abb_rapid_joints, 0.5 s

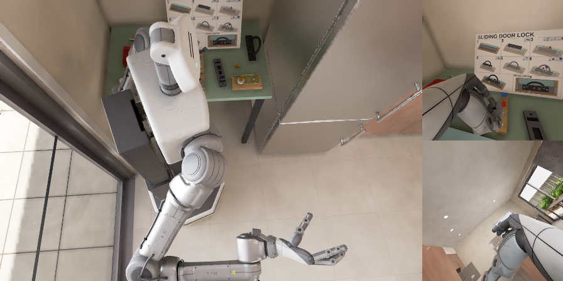R joints -51 30 43 131 -115 -12 -113, 311 -532 470, 96 24 14, 18 -91 37, 104, tips 9 -10 133, 25 112 135, 7 113 135, -11 113 131. L joints -32 13 -8 136 -33 -87 112, 297 449 131, 48 8 -87, 17 -99 1, 19, tips 15 -26 134, 17 -74 135, 7 -48 68, -11 -47 60. Torso joints 899. Base. Camera -22 -415 1263, 16 32 -93, 92 -39 2
T_ROB_R: MoveAbsJ [-51.5,29.7,43.2,130.5,-114.8,-11.5,-113.3], vmax, fine, tool0;
T_ROB_R: g_MoveTo 103.7;
T_ROB_R: Set_thumb [8.8,-9.9,133.1];
T_ROB_R: Set_index [24.9,112.2,134.9];
T_ROB_R: Set_middle [6.5,112.7,135.3];
T_ROB_R: Set_ring [-11.4,113.1,131.3];
T_ROB_L: MoveAbsJ [-32.4,12.7,-7.5,135.7,-33.4,-87.0,112.3], vmax, fine, tool0;
T_ROB_L: g_MoveTo 19.0;
T_ROB_L: Set_thumb [14.6,-26.2,134.0];
T_ROB_L: Set_index [16.9,-74.4,135.2];
T_ROB_L: Set_middle [7.1,-48.4,67.9];
T_ROB_L: Set_ring [-10.8,-46.7,60.3];
Set_torso [898.9];
Set_base [0.0,0.0,0.0];

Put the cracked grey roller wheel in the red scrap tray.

T_ROB_L: MoveAbsJ [-35.7,8.2,4.6,134.4,-33.8,-96.9,124.8], vmax, fine, tool0;
T_ROB_L: g_MoveTo 3.9;
T_ROB_L: Set_thumb [15.6,-40.4,130.9];
T_ROB_L: Set_index [18.4,-60.7,132.1];
T_ROB_L: Set_middle [7.1,-48.2,67.8];
T_ROB_L: Set_ring [-10.8,-46.8,60.3];
Set_base [-0.1,0.0,0.0];
